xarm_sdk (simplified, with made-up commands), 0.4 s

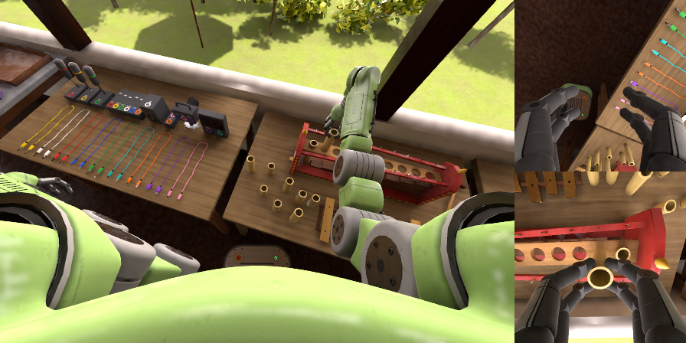R 606 -329 289, -1 0 -100, 32 95 -1, 12, tips 19 -14 145, 18 14 145, -18 14 146, -18 -14 146. L 258 600 387, 0 0 -100, 99 15 0, 64, tips 18 40 147, 18 -39 146, -18 -39 146, -18 40 146. Base. Head 0 63. Camera 95 1 926, 45 0 -89, 0 -100 0
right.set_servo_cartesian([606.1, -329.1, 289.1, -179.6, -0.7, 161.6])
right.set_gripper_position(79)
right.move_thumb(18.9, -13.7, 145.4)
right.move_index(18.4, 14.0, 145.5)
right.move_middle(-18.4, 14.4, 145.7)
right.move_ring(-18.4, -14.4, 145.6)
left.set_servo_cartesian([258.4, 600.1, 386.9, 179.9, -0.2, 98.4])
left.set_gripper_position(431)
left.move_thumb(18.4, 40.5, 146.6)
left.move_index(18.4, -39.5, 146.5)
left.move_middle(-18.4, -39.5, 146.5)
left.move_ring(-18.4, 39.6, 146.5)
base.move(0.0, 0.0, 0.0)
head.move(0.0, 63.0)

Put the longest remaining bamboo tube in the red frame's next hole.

right.set_servo_cartesian([606.7, -329.3, 225.7, -179.6, -0.7, 161.6])
right.set_gripper_position(0)
right.move_thumb(18.1, 7.4, 135.3)
right.move_index(20.4, -15.9, 127.6)
right.move_middle(-16.4, -15.7, 129.6)
right.move_ring(-16.4, 15.6, 129.6)
left.set_servo_cartesian([259.8, 599.8, 386.7, 180.1, -0.1, 98.4])
left.set_gripper_position(432)
left.move_thumb(18.4, 40.9, 146.8)
left.move_index(18.4, -39.5, 146.9)
left.move_middle(-18.4, -39.5, 146.9)
left.move_ring(-18.4, 39.6, 146.9)
base.move(0.2, 0.2, 0.0)
